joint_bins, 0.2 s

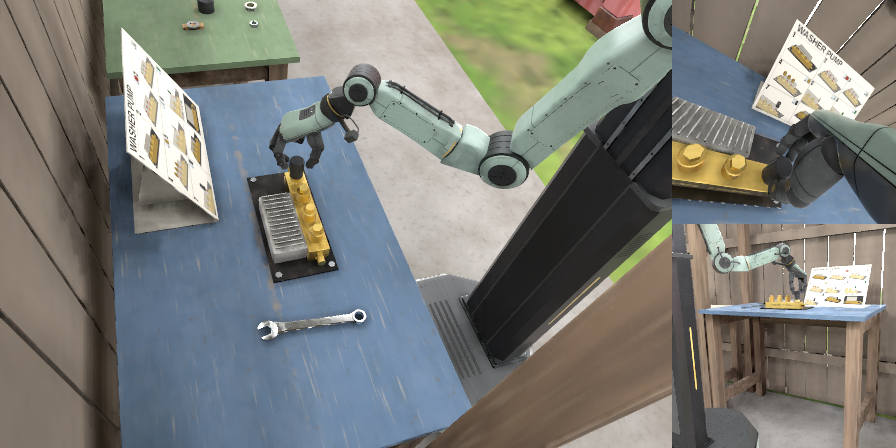R joints 37 11 98 10 -73 -17, 562 -295 960, 0 -1 -100, 94 -34 0, 40, tips 19 26 149, 31 86 150, 8 86 150, -13 49 80. Torso joints 793. Base. Camera 806 488 1817, -26 -54 -80, -95 30 11

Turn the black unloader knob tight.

139 137 116 162 114 70 90 128 128 128 128 128 128 128 128 128 128 128 128 128 128 128 128
